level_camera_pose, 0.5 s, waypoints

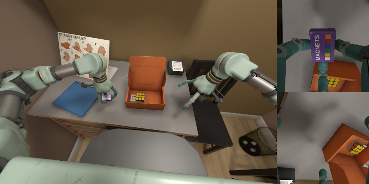R 272 475 334, -28 96 5, -96 -28 5, 142, tips 0 -82 147, 71 41 147, -71 41 146. L -175 507 354, 0 100 0, -61 0 79, 39, tips 0 29 146, 25 -15 146, -22 -12 146. Base. Head 5 52. Camera 614, 0 79 61, 100 0 0
R568619334472596505404472505142t500500500i500500500m500500500 L456627339500600500439500579039t500500500i500500500m500500500 B500500500 E500500

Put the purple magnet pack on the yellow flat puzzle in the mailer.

L491626335501600500456500590025t500487495i485514493m509506496 E501500
